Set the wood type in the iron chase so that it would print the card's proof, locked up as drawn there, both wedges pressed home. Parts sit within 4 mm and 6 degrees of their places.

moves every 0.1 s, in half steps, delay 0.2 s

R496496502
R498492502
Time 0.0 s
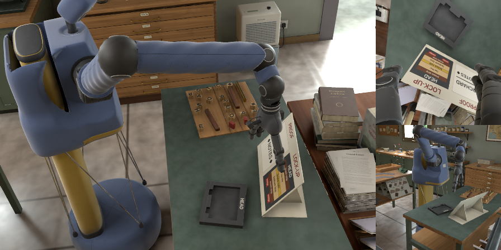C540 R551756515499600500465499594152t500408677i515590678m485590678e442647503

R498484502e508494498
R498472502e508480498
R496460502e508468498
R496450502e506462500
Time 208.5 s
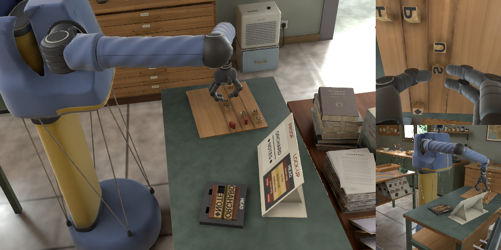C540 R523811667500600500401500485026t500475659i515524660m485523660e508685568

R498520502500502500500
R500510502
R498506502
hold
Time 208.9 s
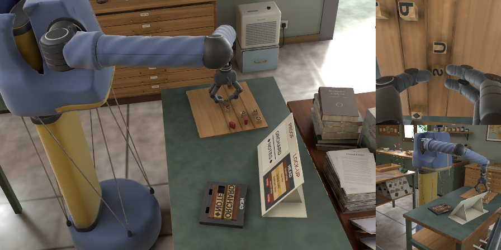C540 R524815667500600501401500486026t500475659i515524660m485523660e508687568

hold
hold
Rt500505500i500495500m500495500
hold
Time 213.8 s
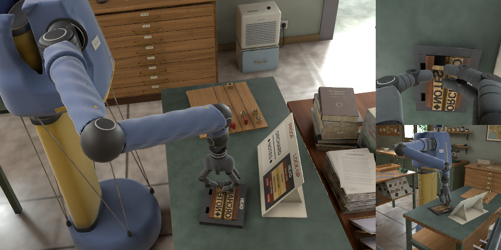C540 R510811523500600500599499484018t500478659i515519660m485519660e429686462

R502498500
R500498498
R498500498
R498504500
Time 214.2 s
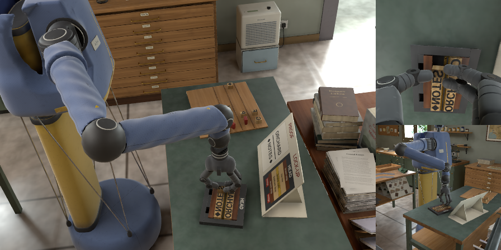C540 R511812523500600500599500484018t500478659i515519660m485519660e429686463

R496508500
R496510498
R496508498
R498504500500500500500
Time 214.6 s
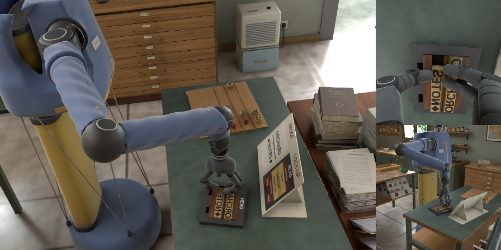C540 R511814522500600500599500484018t500478659i515519660m485519660e429687462

R498502502
hold
hold
Rt500502499i500499500m500498499
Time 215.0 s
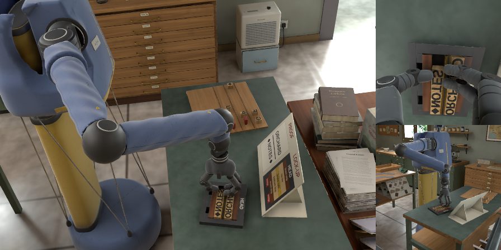C540 R511815522500600500599500484018t500478659i515519660m485519660e429688463

Rt500501500m500499500
Rt500499500i500501500m500501500
Rt500498500i500502500m500502500
Rt500496500i500504500m500504500
Rt500497500
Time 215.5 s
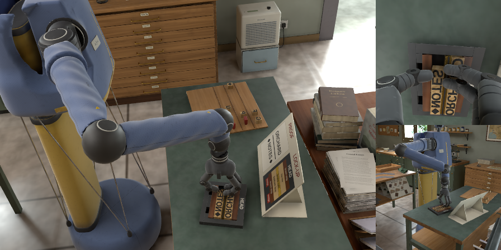C540 R511815522500600500599500484019t500477659i515519660m485519660e429688462

hold
R500498502
R500496502
R498488502i500502501m500501501
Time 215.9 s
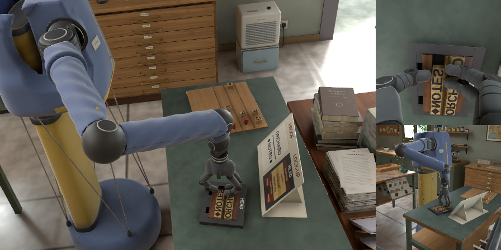C540 R511815522500600500599500484025t500474659i515522659m485522659e429688463

R498476506500498500500
R501466524500494500500i500501500m500501500
R504464546500488500500t500501500
R506476574500480502500e547488522
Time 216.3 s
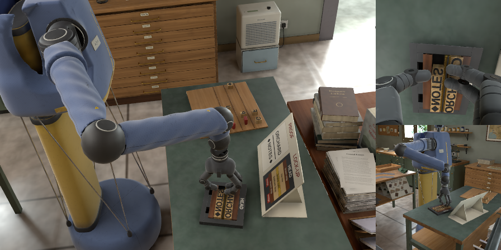C540 R511811523501600500599499486026t500474659i515524660m485523660e429687463

R511490599500472502500e570492538
R514496615498468500500e584494546
R512498623500466500500e584500550
R512496623500464500500e585498556
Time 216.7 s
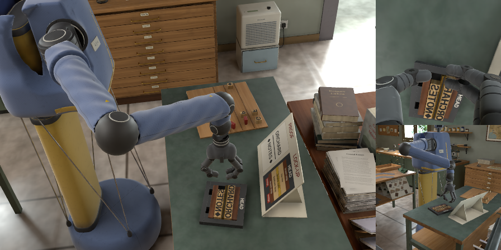C540 R513808545500600499600500507026t500475659i515524660m485524660e443685470

R512500623500464500500e585502562
R514496625500464500500e585504566
R514494623502464500500e581500570
R514494625502464500500e580500576
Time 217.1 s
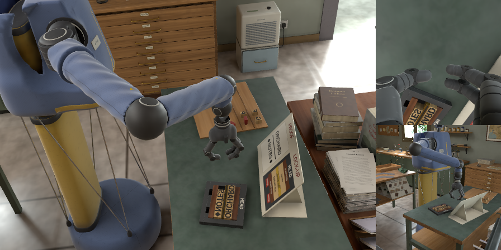C540 R516809571500600499594500533026t500475659i515524660m485524660e462684484

R512498623500466500500e580500582
R512498623500466500500e576502584
R516494623502466500500e572502588
R514498625502464500500e569506594
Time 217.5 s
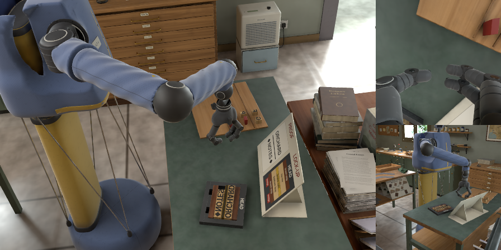C540 R519808594500600499584500554026t500475659i515524660m485524660e479683502

R512500623500464498500e563496597
R512500625500464498500e559506601
R512496621500466500500e551512597
R514490621500466500500e549500603
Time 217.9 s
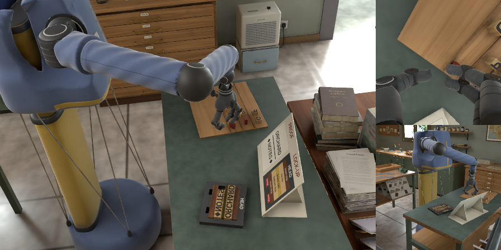C540 R521809621500600500567500574026t500475659i515524660m485524660e494683525

R514494623500464500500e547498608
R514498625502464498500e539502610
R510502625502464500500e535506610
R512496621500466500500e530500614
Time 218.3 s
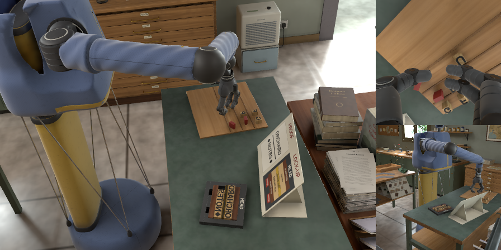C540 R525809650500600500542500591026t500475659i515524660m485524660e504683549

R516494621500466498500
R512504621500466498500
R512498625502464498500e514502617
R514496621502466498500e508498617
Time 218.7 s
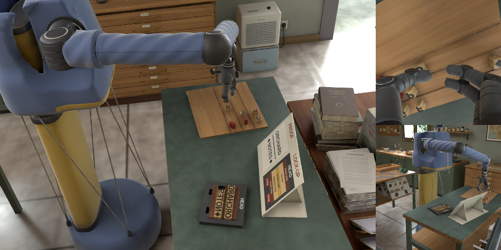C540 R527809673499600500521501598026t500475659i515524660m485524660e509683574

R512498617500468498500e502500612
R507506598500472498500e499508596
R506506574500478498500e496508572
R506502544502486498500
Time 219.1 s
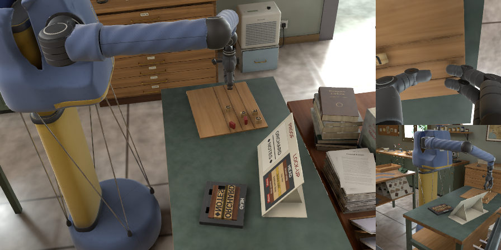C540 R530810696499600499498501600026t500475659i515524660m485524660e510683598

R503508522
hold
hold
R498498502
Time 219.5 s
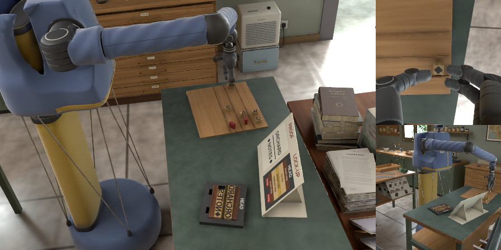C540 R531811703500600500491500600026t500475659i515524660m485524660e509683604

hold
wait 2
R498506502500498500500
R498512502
R498516502
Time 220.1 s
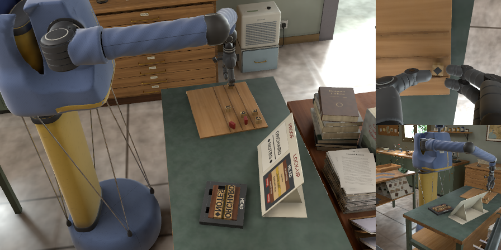C540 R531811703500600500491500600026t500475659i515524660m485524660e509684604

R500516502
R500512500
R498508500
hold
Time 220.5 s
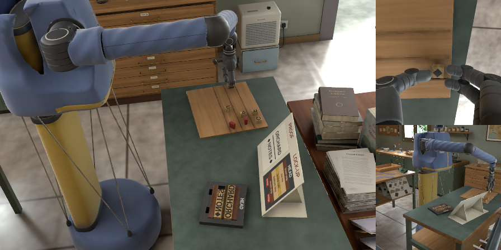C540 R531815703500600500490500600026t500475659i515524660m485524660e509686604

hold
hold
Rt500505500i500495500m500495500
hold
hold
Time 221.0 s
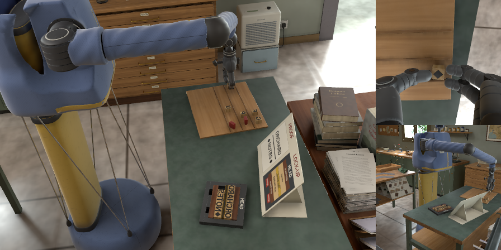C540 R531816703500600500490500600024t500476659i515523660m485523660e509687604

Rt500499500i500500501m500500501
Rt500500498i500499499m500499499
R498500502t500501498i500498499m500498499
R498494502
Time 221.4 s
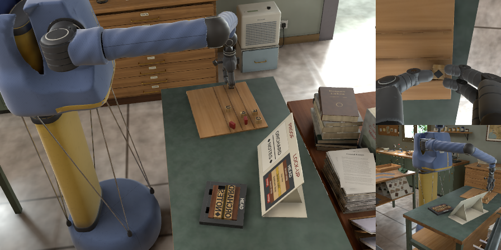C540 R531816703500600500490500600019t500478658i515520660m485520660e509687604

R498482502t500503499
R498464500
R496446496500498500500
R495446478500494500500i500498499m500498499e501462474
R492460454500490500500e500464456
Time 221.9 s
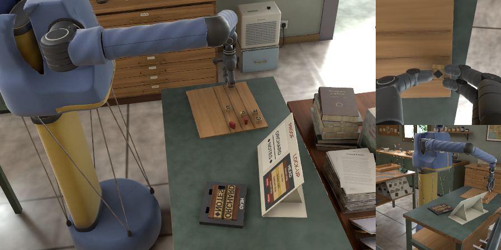C540 R531809702500600501490499599019t500478658i515520660m485520660e509683603

R490478425498484500500
R483492399498478502500
R484490385500474502500
R482498379500474502500e491484389
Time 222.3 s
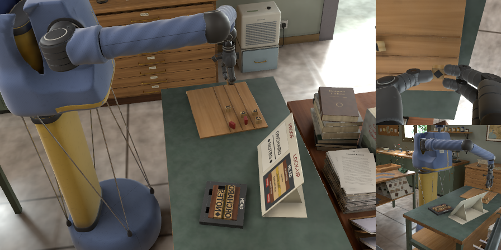C540 R529804687501600500479500598018t500478658i515520660m485520660e509676588

R482498379500474500500e485478391
R482498381498474500500e481480393
R480500381498474502500e475484391
R484496381498474502500e471484392
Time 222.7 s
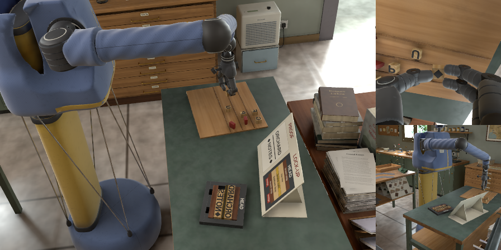C540 R526804664501600501462500593018t500478658i515520660m485520660e507671564

R482498377498474502500e467486394
R482496379500474502500e461486394
R482498381500474500500e457490398
R482498379498474500500e451490395
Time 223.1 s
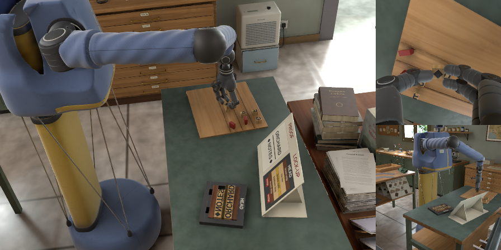C540 R523804638500600500445500584018t500478658i515520660m485520660e500667541

R482498381498474500500e449490403
R482496381498474502500e443488401
R482496379498474502500e437490399
R482498379498474500500e433494403
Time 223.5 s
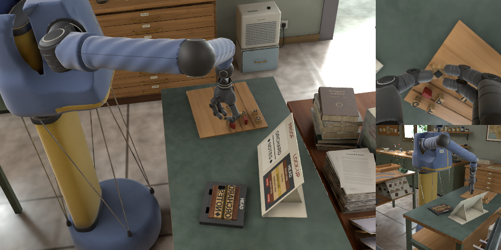C540 R520804609500600501428500569018t500478658i515520660m485520660e488664519

R482498381498474500500e430498408
R482498381498474500500e428498414
R484496381498474500500e424498416
R482498381498474500500e420504418
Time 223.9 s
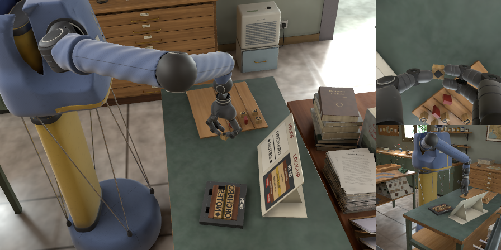C540 R517804586500600500417500556018t500478658i515520660m485520660e473663498

R480498381498474500500e418504424
R482496383500474500500e417502432
R484496383498474500500
R484498387498474500500
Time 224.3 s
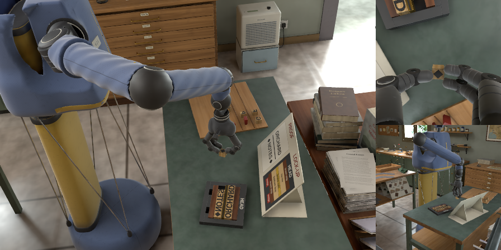C540 R514804556500600501407500536018t500478658i515520660m485520660e455663481

R485504397498478500500e423538442
R486516415498482502500e431560447
R489522439498486500500e454560466
R494520466498492500500e471544479
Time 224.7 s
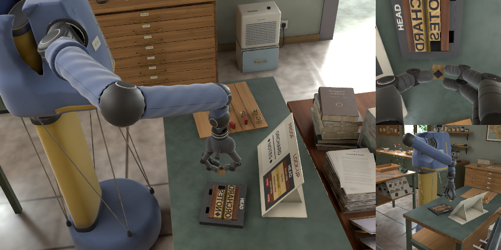C540 R511804536500600501402500522018t500478658i515520660m485520660e439670469

R497510488e487526489
R498504500
hold
R498496502
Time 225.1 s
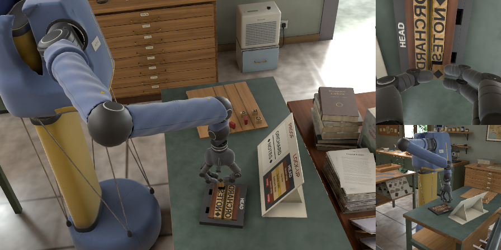C540 R510809529500600500401500517018t500478658i515520660m485520660e435676466

hold
R498500502
R498506502e496514496
R498510502e496524496
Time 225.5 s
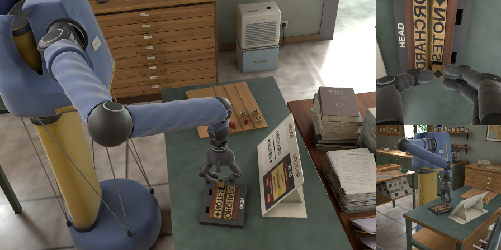C540 R510809529500600500401500517018t500478658i515520660m485520660e435676466

R498508500e496524496
R500504498e498516498
R502500494
R502500492
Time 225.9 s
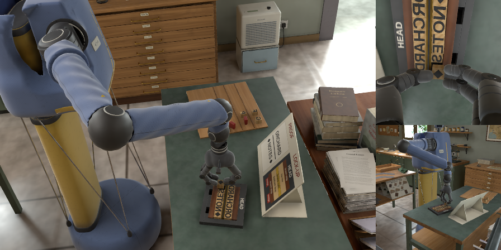C540 R511811529500600500401500517018t500478658i515520660m485520660e435679465

hold
R500498498
R498500500
R498502502
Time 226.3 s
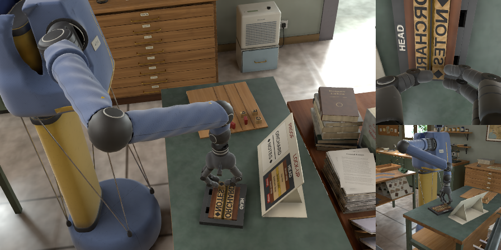C540 R511811527500600500401500517018t500478658i515520660m485520660e435680465

R498506502
R498508502
R498510502
R498508502
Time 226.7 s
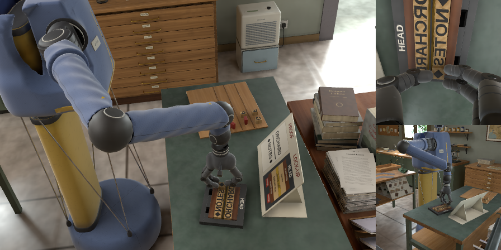C540 R511813527500600500401500517018t500478658i515520660m485520660e435681465

R498506502
R498502502
hold
hold
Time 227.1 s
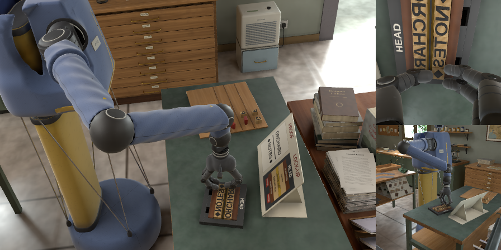C540 R511815527500600500401500517018t500478658i515520660m485520660e436681466

R498498502t500502500i500499500m500499500
Rt500501500i500499500m500499500
Rt500498500i500501500m500501500
R498498502500498500500t500497500i500503500m500503500
hold
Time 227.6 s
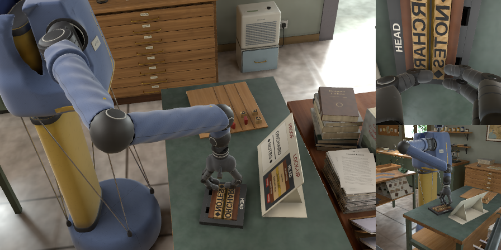C540 R511815527500600500401500517019t500479658i515520660m485520660e435681466

Ri500502500m500502500
R498494502
R498484504
R502472510
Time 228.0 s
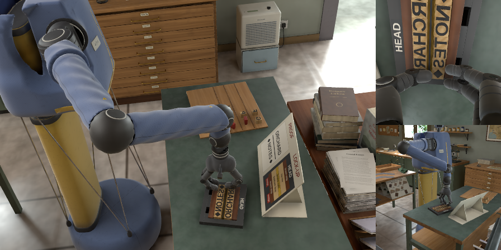C540 R511815527500600500401500516024t500476658i515522660m485522660e435681466

R505458524
R512460547500498500500
R521472571500494500500i500501500e553484531
R528488589500492500500m500501500e574488546
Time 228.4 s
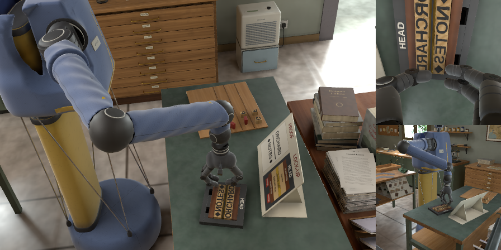C540 R512809530500600500401500516024t500476658i515522660m485522660e437679467

R535494602500492500500e583492554
R535496610500492500500
R535496610500492500500
R533498612500492500500
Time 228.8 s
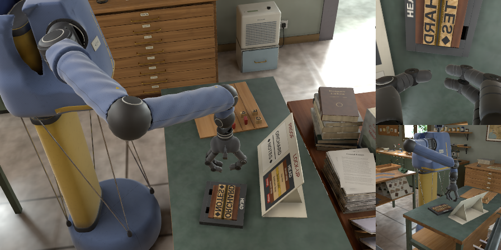C540 R520807553500600500400500510025t500475658i515523660m485523660e454676478

R535496612500494500500e584498576
R535496612500492500500e578498576
R535496612500492498500e574502580
R535498610500492498500e570506582
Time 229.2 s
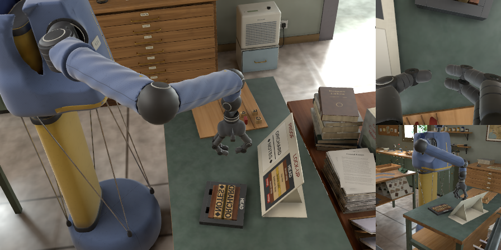C540 R526807573500600500400500505025t500476658i515523660m485523660e472676495

R537496610502492500500e566506583
R535496610502492500500e562506585
R535496612500492498500e560508589
R533496610500492498500e554506589
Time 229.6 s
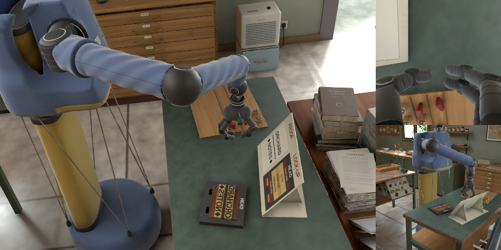C540 R534807600499600500400499498025t500476658i515523660m485523660e487676513

R533498608500492498500
R529498594500494498500
R522500577502494500500
R515506553
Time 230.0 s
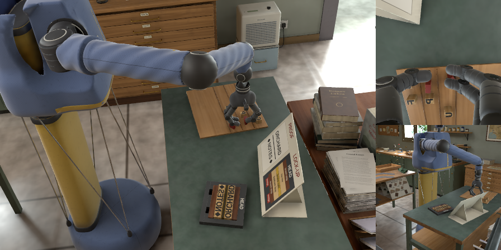C540 R541807622500600499400500493025t500476658i515523660m485523660e498677533

R509510528500498498500
R501508512
hold
hold
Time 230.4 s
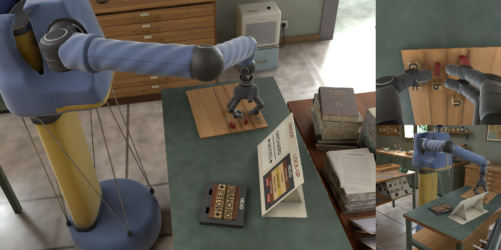C540 R544809629500600500400500491025t500476658i515523660m485523660e501679540

R498498502
hold
R498502502t500501500
R498508502500502500500t500503499i500498499m500498499
R498514502500504500500t500500501i500499500m500499500
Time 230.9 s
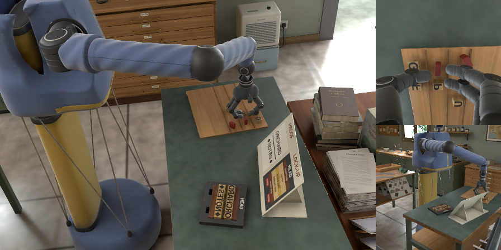C540 R544810629500600500400500491025t500476658i515523660m485523660e501680540

R498516502t500501500i500498500m500498500
R498514502t500502500i500498500m500498500
R498508502t500503499i500498499
R498502502t500499500i500500501m500500501
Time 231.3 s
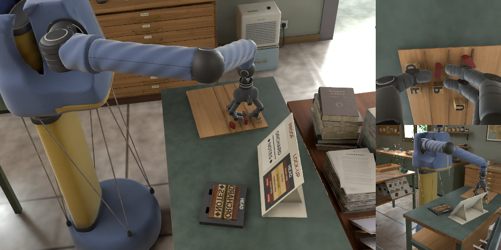C540 R544814630500600500400500493022t500477658i515522660m485522660e501682540

Rt500501500i500499500m500499500
Rt500501501i500498501m500498501
Rt500501500i500499500m500499500
Rt500501500i500499500m500499500
Ri500499499m500499499
Rt500504500i500495500m500495500
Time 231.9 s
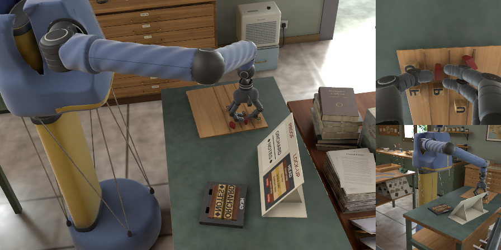C540 R544814630500600500400500493017t500479658i515519660m485519660e501683540

hold
Rt500504500m500495500
Rt500503500i500495500m500495500
Rt500503500i500495500m500495500
Rt500499500i500499500m500499500
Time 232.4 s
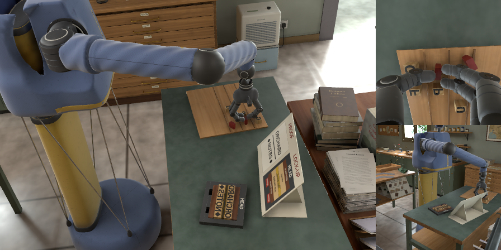C540 R544814630500600500400500493009t500483658i515515660m485514660e501683540

Rt500501499i500499499m500499499
Rt500502498i500499498m500498498
hold
R498494502t500503499i500498499m500497499
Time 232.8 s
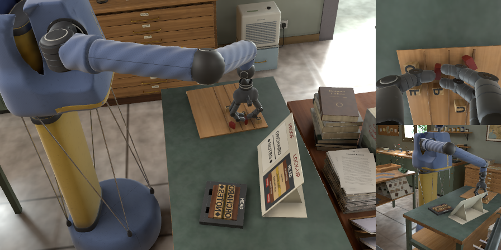C540 R544814630500600500400500493008t500483658i515514660m485513660e501683540

R498486502t500503499
R498470500i500498500e498482496
R496452498t500504498e494470490
R493444488502502500500i500497499e489468479
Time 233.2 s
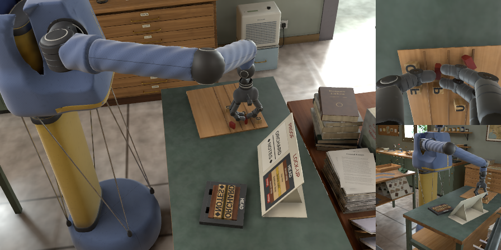C540 R544810629500600500400500493007t500484658i515513660m485513660e501681540

R483456469m500497498e480480457
R477468445502502500500e471484438
R466488420502504500500
R461496404504506500500
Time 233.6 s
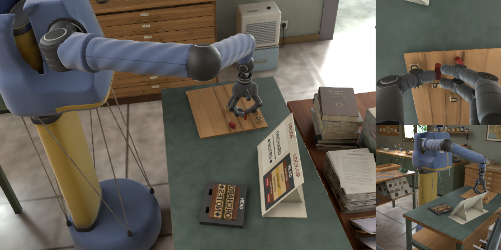C540 R540802620500600502400500494007t500484658i515513660m485513660e497675531

R457498396504506500500
R457498394504506500500
R457498396504506500500e427500400
R455498394504506500500
